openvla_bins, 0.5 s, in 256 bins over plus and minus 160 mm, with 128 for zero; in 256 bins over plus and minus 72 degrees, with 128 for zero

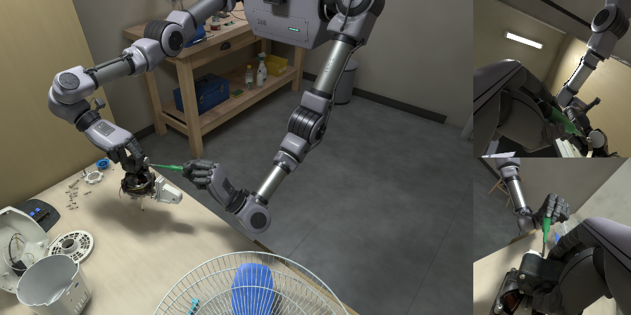R -284 14 842, 21 80 56, 89 8 -45, 37, tips 16 16 124, 22 66 126, 5 69 126, -12 43 55, -28 40 51. L -132 35 823, -97 -17 20, -3 83 56, 4, tips 15 -34 124, 21 -58 125, 5 -48 122, -12 -43 56, -28 -41 50. Base. Camera 797, -4 -76 -65

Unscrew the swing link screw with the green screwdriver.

128 128 128 128 128 128 59 127 128 128 128 128 127 128 128 127 128 128 128 128 128 128 128 129 129 170 134 117 0 128 128 128 128 128 128 128 127 128 128 128 128 128 128 128 128 128 128
